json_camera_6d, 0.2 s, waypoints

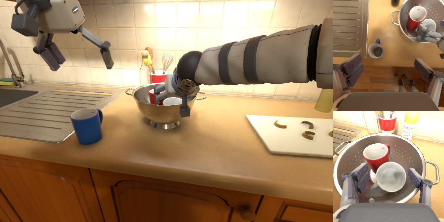R 24 -50 550, -14 15 98, 99 -7 15, 97. L -196 -107 383, 6 62 78, 99 6 -12, 120. Camera 326, 0 -89 -45
{"right": {"position": [0.024, -0.050, 0.550], "rotation": [-0.091, -0.986, 0.139, 0.987, -0.071, 0.147], "gripper": 0.097}, "left": {"position": [-0.196, -0.107, 0.383], "rotation": [0.125, -0.782, 0.610, 0.990, 0.061, -0.125], "gripper": 0.120}}

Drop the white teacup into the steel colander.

{"right": {"position": [0.024, -0.050, 0.549], "rotation": [-0.091, -0.986, 0.138, 0.987, -0.071, 0.147], "gripper": 0.097}, "left": {"position": [-0.196, -0.107, 0.383], "rotation": [0.125, -0.782, 0.610, 0.990, 0.061, -0.125], "gripper": 0.120}}
